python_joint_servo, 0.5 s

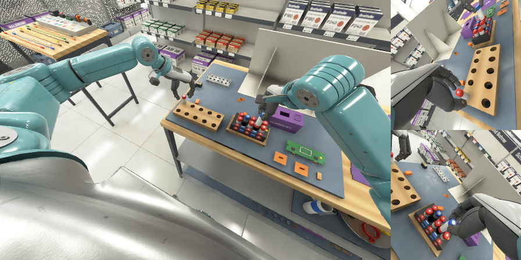R joints 69 16 -57 109 35 -99 52, 509 -22 136, 0 1 -100, 97 25 1, 10, tips 15 33 124, 24 58 126, 6 58 125. L joints 63 65 -57 104 81 -57 -8, 517 293 77, 0 0 -100, -76 65 0, 34, tips 14 -22 125, 24 -71 126, 6 -71 126. Torso joints 293. Base. Camera 137 34 477, 50 27 -82, 47 -88 0
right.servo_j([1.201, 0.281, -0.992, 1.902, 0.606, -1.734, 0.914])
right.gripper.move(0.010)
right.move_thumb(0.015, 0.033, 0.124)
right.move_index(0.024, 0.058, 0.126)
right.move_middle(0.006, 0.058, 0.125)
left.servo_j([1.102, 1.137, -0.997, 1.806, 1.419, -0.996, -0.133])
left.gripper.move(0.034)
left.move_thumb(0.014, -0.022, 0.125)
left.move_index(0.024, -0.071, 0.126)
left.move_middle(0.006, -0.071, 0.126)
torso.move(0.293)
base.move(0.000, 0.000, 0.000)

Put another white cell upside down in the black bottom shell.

right.servo_j([1.171, 0.291, -1.008, 1.904, 0.580, -1.704, 0.916])
right.gripper.move(0.000)
right.move_thumb(0.016, 0.042, 0.121)
right.move_index(0.023, 0.052, 0.124)
right.move_middle(0.006, 0.054, 0.123)
left.move_thumb(0.015, -0.023, 0.125)
